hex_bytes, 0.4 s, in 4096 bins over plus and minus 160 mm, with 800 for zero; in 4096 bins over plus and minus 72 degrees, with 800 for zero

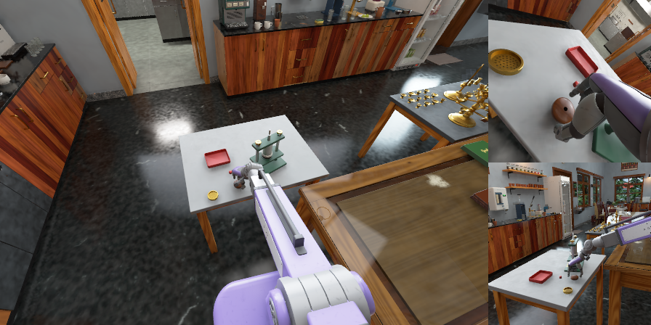R -30 890 633, 1 100 -1, -56 1 83, 40, tips 15 7 122, 15 88 122, 7 36 85, -9 30 76, -17 31 68. Base. Head -12 49. Camera 920, 0 75 66, 100 0 0

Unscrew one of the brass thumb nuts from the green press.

7A58053CA8017FE84BBCA8008737F980378A8098008008008018118117FF809811800800800800800
